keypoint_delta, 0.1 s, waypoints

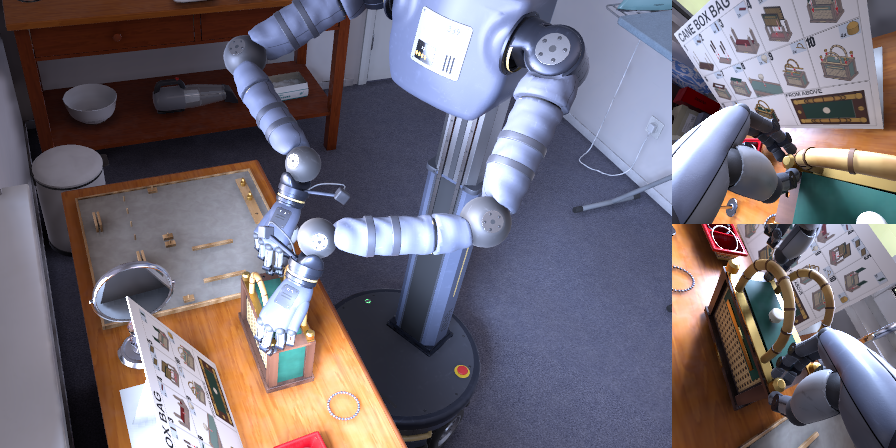R -21 1054 1037, 0 100 0, -44 0 -90, 13, tips 15 33 124, 24 61 125, 7 62 125, -10 40 66, -21 38 59. L -21 1054 838, 0 100 0, 52 0 85, 14, tips 15 -32 124, 24 -62 126, 7 -61 126, -10 -40 66, -21 -39 59. Base. Camera 1202, 6 67 74, 100 -9 0

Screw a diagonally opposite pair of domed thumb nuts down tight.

R500500500499499497503499505t500502500i500499500m500496500r500500499l500500500 L501500500497500497501500505t500498500i500501500m500501500l500500500 B500500500
